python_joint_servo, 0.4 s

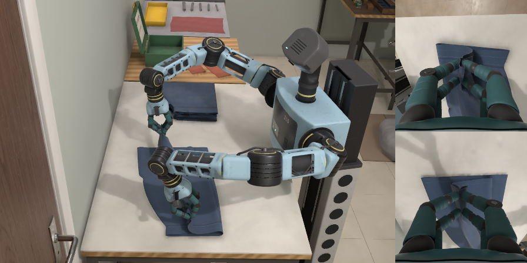R joints 114 40 -114 81 -64 92 46, 511 -227 918, -15 3 -99, -97 16 15, 0, tips 18 -9 129, 19 6 128, -19 8 129, -19 -7 129. L joints 110 26 -121 71 -55 97 27, 488 192 877, -39 7 -92, 91 -15 -40, 0, tips 19 9 128, 19 -7 129, -19 -9 129, -19 7 128. Torso joints 579. Base. Camera 730 1233 1914, -20 -80 -56, -98 22 3
right.servo_j([1.995, 0.701, -1.981, 1.418, -1.124, 1.600, 0.804])
right.gripper.move(0.000)
right.move_thumb(0.018, -0.009, 0.129)
right.move_index(0.019, 0.006, 0.128)
right.move_middle(-0.019, 0.008, 0.129)
right.move_ring(-0.019, -0.007, 0.129)
left.servo_j([1.923, 0.455, -2.117, 1.239, -0.959, 1.694, 0.463])
left.gripper.move(0.000)
left.move_thumb(0.019, 0.009, 0.128)
left.move_index(0.019, -0.007, 0.129)
left.move_middle(-0.019, -0.009, 0.129)
left.move_ring(-0.019, 0.007, 0.128)
torso.move(0.579)
base.move(0.000, 0.000, 0.000)

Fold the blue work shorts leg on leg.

right.servo_j([2.148, 0.826, -1.933, 1.677, -1.088, 1.674, 0.962])
right.move_thumb(0.018, 0.016, 0.113)
right.move_index(0.019, -0.029, 0.100)
right.move_middle(-0.019, -0.029, 0.099)
right.move_ring(-0.019, 0.030, 0.099)
left.servo_j([2.059, 0.623, -2.106, 1.540, -1.008, 1.603, 0.583])
left.move_thumb(0.019, -0.015, 0.113)
left.move_index(0.019, 0.029, 0.100)
left.move_middle(-0.019, 0.028, 0.099)
left.move_ring(-0.019, -0.029, 0.100)
